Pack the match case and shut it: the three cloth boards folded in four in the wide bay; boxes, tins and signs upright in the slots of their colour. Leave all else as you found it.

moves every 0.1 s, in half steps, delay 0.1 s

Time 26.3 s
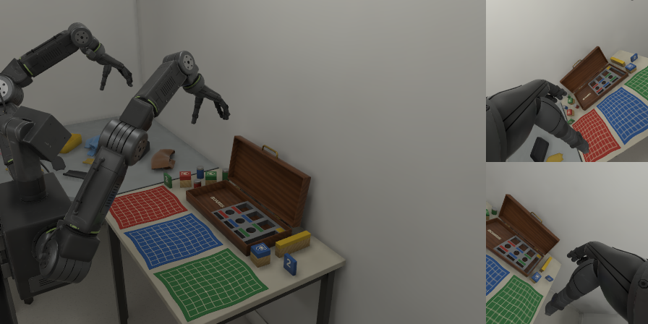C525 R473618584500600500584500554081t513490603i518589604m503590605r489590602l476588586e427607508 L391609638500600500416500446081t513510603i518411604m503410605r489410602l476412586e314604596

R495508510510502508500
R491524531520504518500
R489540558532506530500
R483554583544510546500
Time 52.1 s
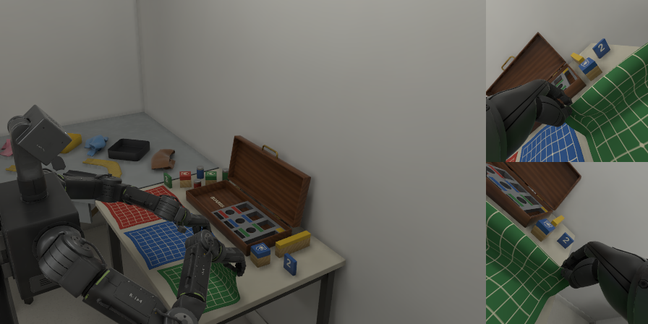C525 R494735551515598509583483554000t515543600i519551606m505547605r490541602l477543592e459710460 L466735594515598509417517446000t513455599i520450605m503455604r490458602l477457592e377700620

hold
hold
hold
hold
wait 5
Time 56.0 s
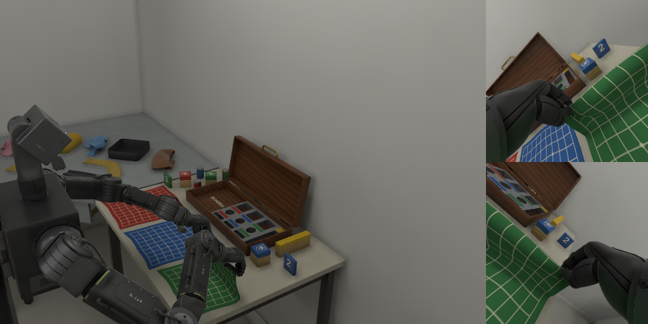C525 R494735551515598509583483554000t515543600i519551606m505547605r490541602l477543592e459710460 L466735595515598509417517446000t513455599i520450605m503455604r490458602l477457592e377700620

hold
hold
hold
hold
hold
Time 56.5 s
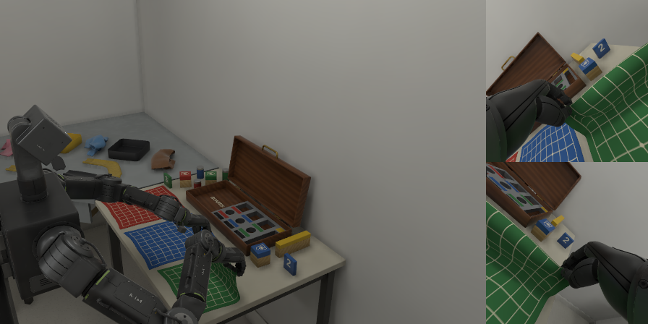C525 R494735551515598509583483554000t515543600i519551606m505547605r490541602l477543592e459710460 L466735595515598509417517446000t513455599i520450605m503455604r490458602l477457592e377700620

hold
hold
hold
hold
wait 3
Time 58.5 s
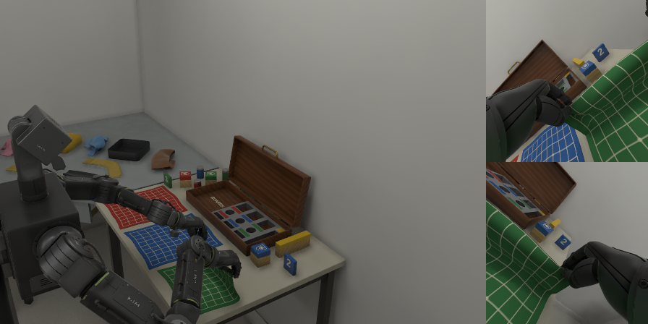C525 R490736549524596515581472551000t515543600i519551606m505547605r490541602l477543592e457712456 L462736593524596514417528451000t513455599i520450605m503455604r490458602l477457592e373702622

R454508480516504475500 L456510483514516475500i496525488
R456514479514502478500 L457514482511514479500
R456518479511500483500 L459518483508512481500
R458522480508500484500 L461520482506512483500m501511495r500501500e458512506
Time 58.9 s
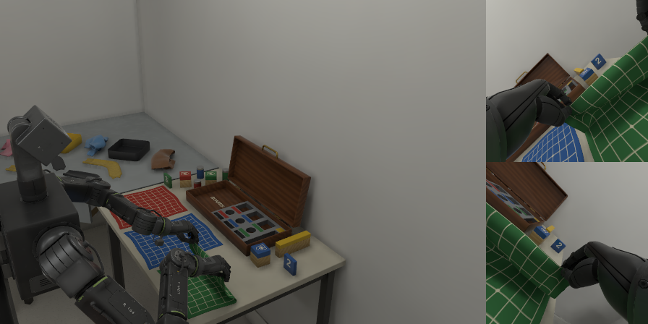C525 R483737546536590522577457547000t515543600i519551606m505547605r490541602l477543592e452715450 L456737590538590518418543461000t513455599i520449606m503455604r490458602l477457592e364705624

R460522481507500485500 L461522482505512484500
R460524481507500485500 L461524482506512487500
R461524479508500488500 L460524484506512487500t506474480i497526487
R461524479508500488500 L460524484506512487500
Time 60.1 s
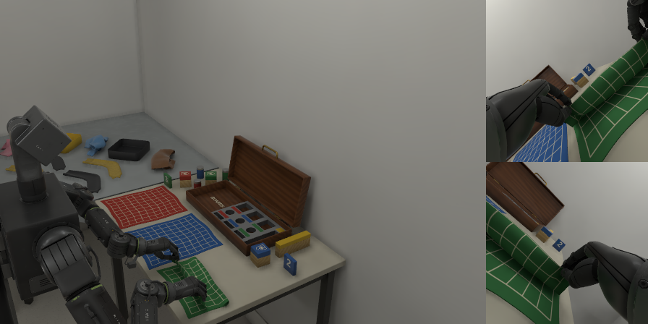C525 R467750538549582530570443543000t515543600i519551606m505547605r490541602l477543592e440722439 L440750583555582518422558474000t512455599i519449606m501456604r490459602l477457592e347713624

R472526489e464518489 L472526489
R479518491e469516492 L479518491
hold
hold
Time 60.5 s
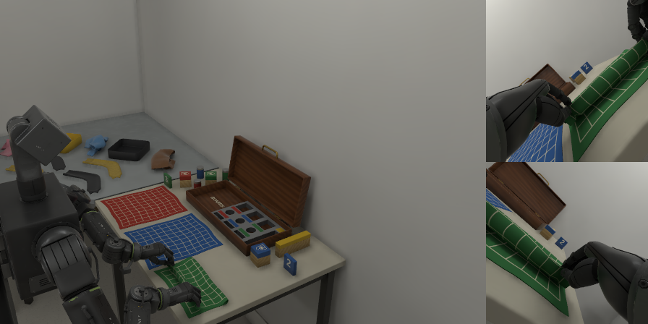C525 R463754536549582530570443543000t515543600i519551606m505547605r490541602l477543592e435725438 L436754581555582518422558474000t512455599i519449606m501456604r490459602l477457592e344715622

hold
L498500499
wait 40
L498498499t506474481
R498498499t502521486i498478490m499490495r500501500l500502500 L497496498t505481488i497522491m503507497r500498500l500499500
R497496498t499503498i499489496m499498498r500506500l500505500 Lt502499499i498510496m503500499r500494500l500495500
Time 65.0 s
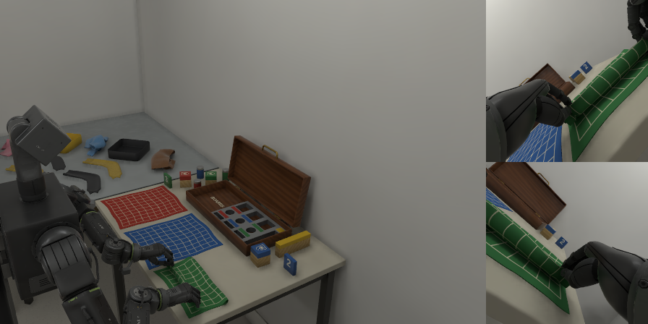C525 R462754536549582530570443543000t515543600i518551606m505547605r490542602l477543592e434725437 L436754581555582518422557474000t512455600i519449606m501456604r490459602l477457592e344715622

Rt498489504i499497499m499502500r500507500l500508500 L497496498t500512504i498503499m502497500r500494500l500493500
R497496498t498482504i500502499m499507500r500509500l500509500 L497496498t499520504i498498499m501491500r500493499l500492500
Rt498484504i499499499m499503500r500504500l500505500 L497496498t499519505i498502499m501494501r500495500l500495500
R498496499t499485502i500506500m500507500r500507500l500507500 L497496498t498523504i498496499m501489501r500491500l500492500
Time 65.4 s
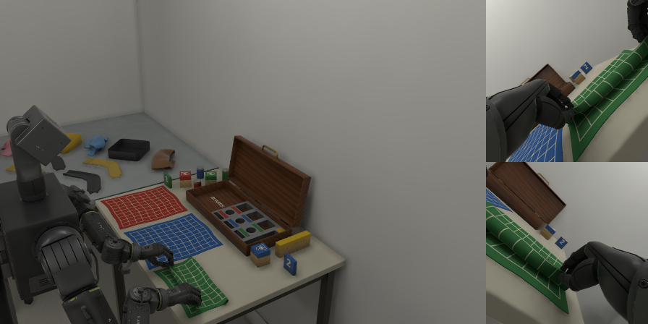C525 R462753536549582530570443543006t513531604i518550605m503551605r490549602l477551592e434725437 L436753581555582518422557474005t513467603i518449605m503451604r490452602l477449592e344715622

R498496499t500496500i500502500m500501500r500503500l500503500 L497496498t500507501i499497500m500496500r500495501l500496500
R497494498t500495500i500507500m500506500r500508500l500507500 L497496498t500505500i500493500m500494500r500492500l500493500
Rt500500499i500502500m500501500r500503500l500502500 L497496498t500498499i501496500m500498500r500497500l500497500
R497496498t500495500i500507500m500507500r500507500l500507500 L497496498t500503500i501492500m500493500r500494500l500493500
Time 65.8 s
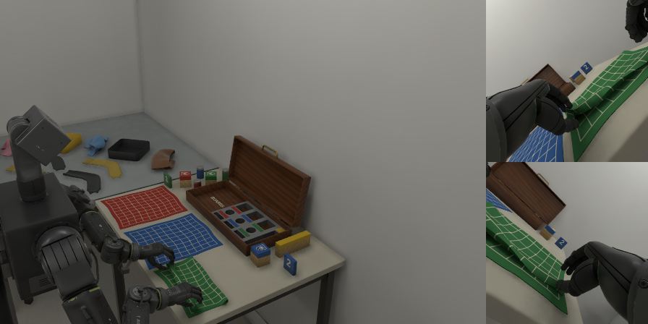C525 R462753536549582530570443543020t512523605i518555605m503555605r490556602l477557592e434725437 L436753581555582518422557474023t513479605i517444605m504443605r490444602l477443592e343715622

Rm500505500 L497496498i500495500m500496500
Ri500504500 L497496498i500497500
R498498499
Li500501500
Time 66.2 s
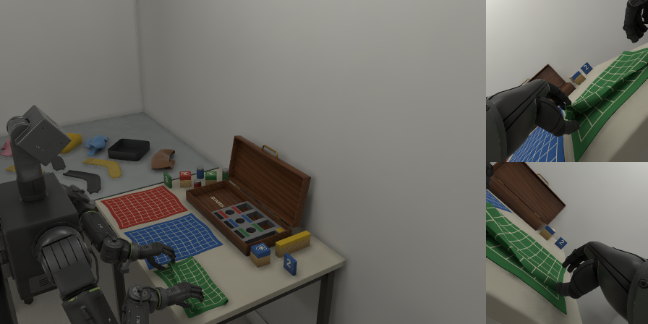C525 R462752536549582530570443543030t512519605i518561605m503561605r490561602l476563592e434725437 L435752581555582518422557474031t512482605i518439605m504439605r490439602l477437592e343715622

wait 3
L493500496500500504500t500501500i500499500r500499500e505494503
L488502492498500506500i500498500m500499500r500498500l500499500e504494505
L484502492497500508500
L484502492496500509500t500502500m500498500r500498500l500498500
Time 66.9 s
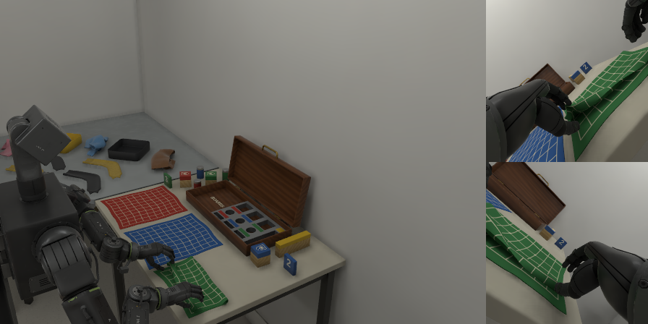C525 R462752536549582530570443543030t512519605i518561605m503561605r490561602l476563592e434725437 L435753580553583517421556474031t512482605i518439605m504439605r490438602l477437592e344714623

L483502489496500509500
L483502489498500511500t500502500i500499500l500498500
L483504489498500511500m500499500r500499500
L483502489498500511500t500502500i500498500m500499500r500499500
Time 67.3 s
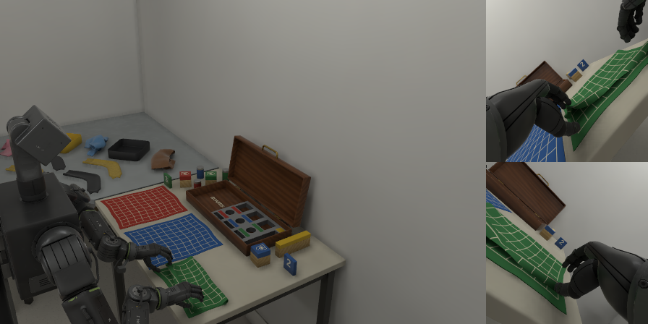C525 R462752536549582530570443543030t512519605i518561605m503561605r490561602l476563592e434725437 L432753578548586516418551473035t512484605i518437605m504437605r490436602l477435592e343714623

L483502489496500509500
L480500490497500508500m500499500r500499500l500499500
L480500490498500506500r500499500
L480500490498500506500t501501500i500499500m500499500r500498500l500498500
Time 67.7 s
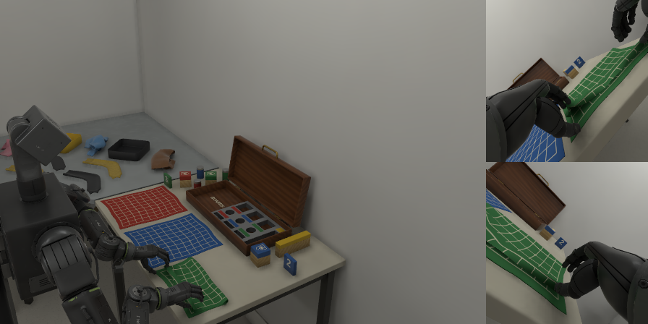C525 R462752536549582530570443543030t512519605i518561605m503561605r490561602l476563592e434725437 L429754577544589514416546472038t512486605i518436605m504436605r490435602l477434592e343714623

L482500488498500506500m500499500
L482500488
L487500491498500503500t500501500
hold
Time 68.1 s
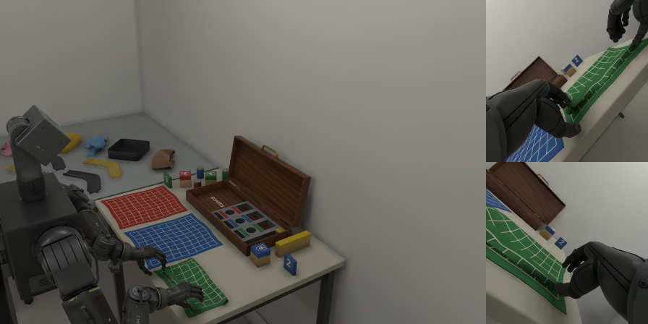C525 R462752536549582530570443543030t512519605i518561605m503561605r490561602l476563592e434725437 L426754575541590514414543472039t513486605i518435605m503435605r490434602l477432592e342714623

hold
hold
hold
hold
hold
L498500499
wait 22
R501498506498498503500t500504500i500499500m500499500r500497500l500497500
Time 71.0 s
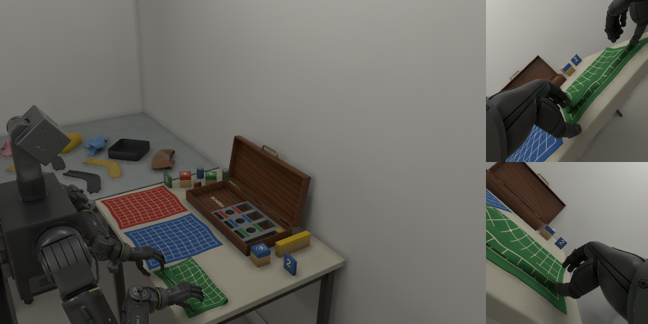C525 R462752536549582530570443543030t512519605i518561605m503561605r490561602l476563592e434725437 L425754575540591513414542472040t513487605i518435605m503435605r490434602l477432592e342714623

R503496514495494508500t501512497i500494499m500497499r500495500l500495500
R506496520492490512500t500504500i500495500m500495500
R505496522492490512500t501510497i500495499m500497499r500495500l501495500
R506496520492490512500t500497501i500500501m500499500r500498500l501498500
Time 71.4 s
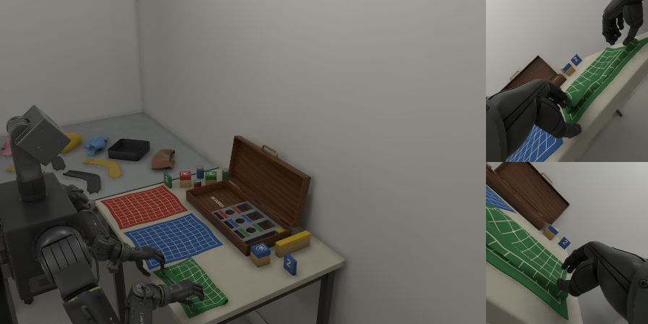C525 R463752538544585529571447547019t513526604i518556605m503557605r490557602l476558592e436724438 L425754575540591513414542472040t513487605i518435605m503435605r490434602l477432592e342714623

R505496522492490512500t500500501i500496500m500496500r500495500l500495500
R505496522491488513500t499499502
R505496522491488513500i500495500r500495500l500495500
R503500521491490511500t500504500i500496500m500495500
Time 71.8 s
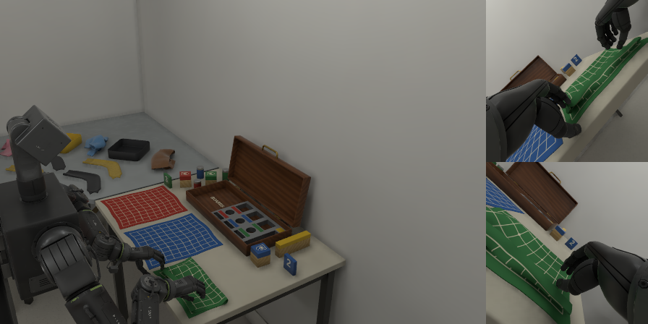C525 R463752542536589527571455553014t513526605i518552605m503554605r490552602l477553592e439724441 L425754575540591513414542472040t513487605i518435605m503435605r490434602l477432592e342714623

R502502523492492509500t501506499i500498500m500499500r500497500l500497500
R499506523493494507500t502519493i499491497m500495499
R499508523495494508500t500504500i500496500m500496500r500496500l500496500
R499510523495494508500t499500501r500494500l500494500
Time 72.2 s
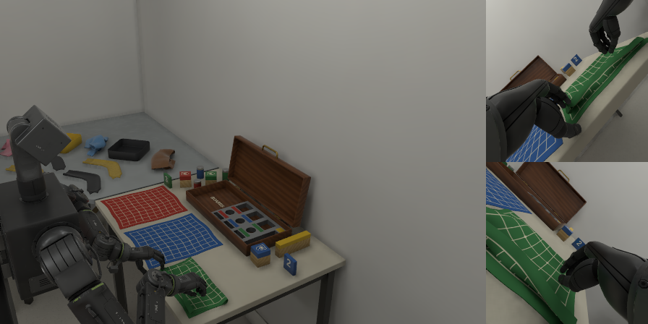C525 R464753546530592524571462559000t513538602i517546604m503549605r490548603l477549592e442723445 L425754575540591513414542472040t513487605i518435605m503435605r490434602l477432592e342714623

R499510523496494507500t499497503i500498501m500496501
R499512516497496505500t500501501i500495500m500496500
R498512506t500503500m500495500
R497512501t501511496i500494498m500497499r500499500
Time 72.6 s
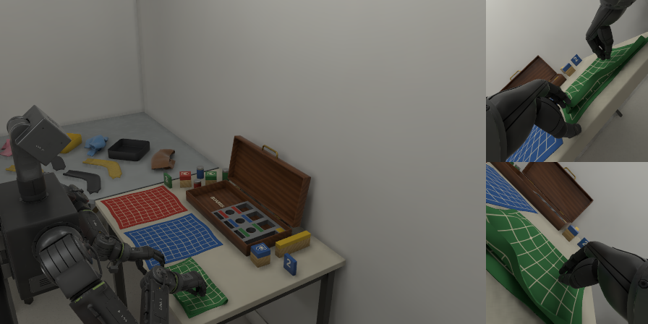C525 R464755549526594523571465561000t513535605i518544606m503544605r490543602l477544592e443724448 L425754575540591513414542472040t513487605i518435605m503435605r490434602l477432592e342714623

R495510497t503524489i499487494m501494497
R490508493t504529485i498484492m501493496
R485504490t503518492i497489496m500496498
R482500488t501504498i497497499m500498499
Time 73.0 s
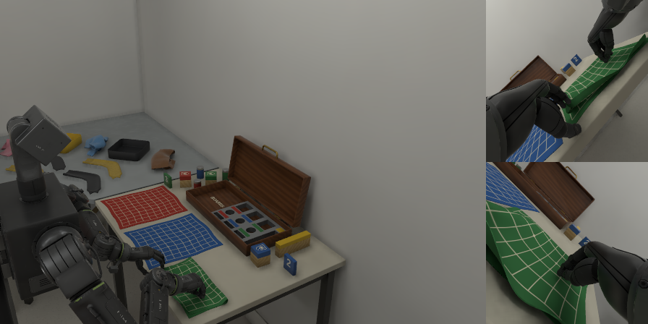C525 R463757548526594523571466562000t512544602i520540604m504543605r490542603l477544592e442724448 L425754575540591513414542472040t513487605i518435605m503435605r490434602l477432592e342714623

R478498486t500497501i499500500m500499500
R478498486t501497501i501500500m500499500e499496490
R478498486t501498500
R480500487i501501501
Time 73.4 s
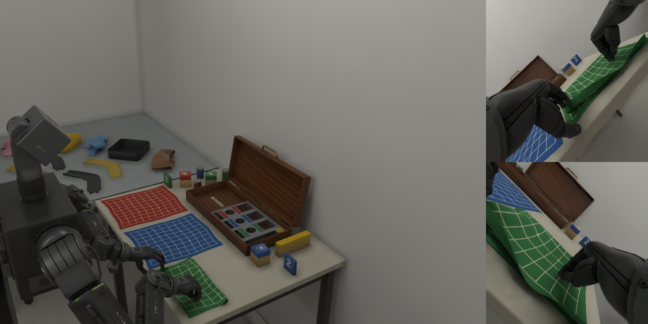C525 R460757546526594523571465562000t510540603i518541605m503544606r490542603l477544592e441725446 L425754575540591513414542472040t513487605i518435605m503435605r490434602l477432592e342714623

R480500487t501498500m500499500
R478500486t500499500i501500500
R478500486
R478498486
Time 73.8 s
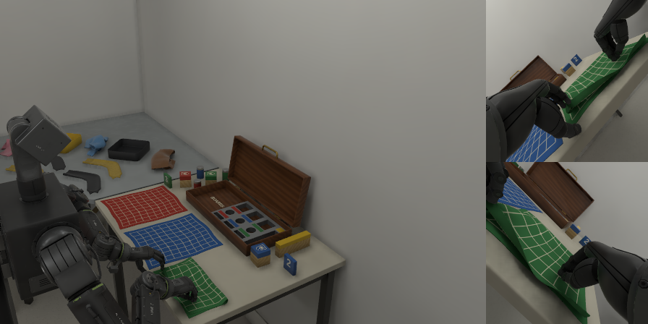C525 R456757544526594523571466561000t511540602i520541605m503543606r490542603l477544592e440724444 L425754575540591513414542472040t513487605i518435605m503435605r490434602l477432592e342714623

R480498487
R478500486t500500499
R478500486
R478498486
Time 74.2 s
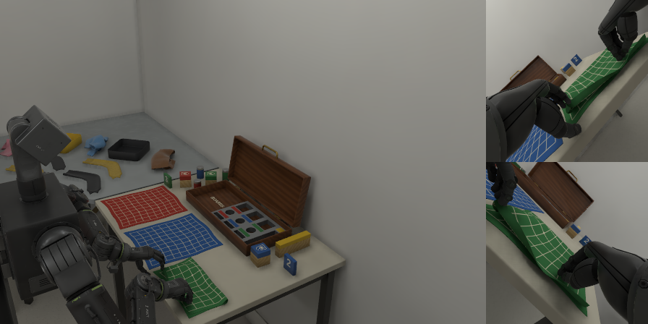C525 R453757542526594523571466562000t511540602i520541605m503543606r490542603l477544592e439725443 L425754575540591513414542472040t513487605i518435605m503435605r490434602l477432592e342714623

R480498487
R478500486t501507498i499496499m500498499r500496500l500496500
R480500487t503522488i498488494m500493496
R485500490t506534476i497480488m501489493
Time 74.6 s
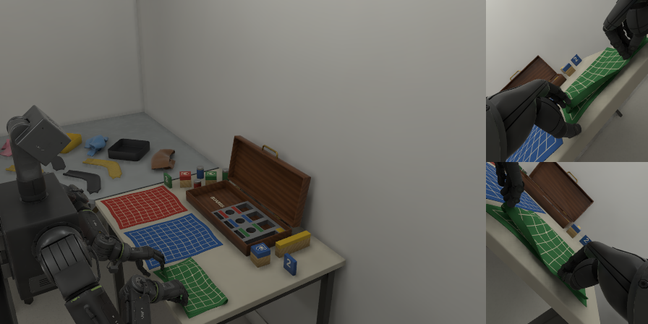C525 R449757540526594523571465561000t510541601i517539605m502543606r490540603l476542592e437725440 L425754575540591513414542472040t513487605i518435605m503435605r490434602l477432592e342714623

Rt508534475i499480488m502488493
hold
Rt509531476i500485490
Rt509531477i499486491
Rm499483491
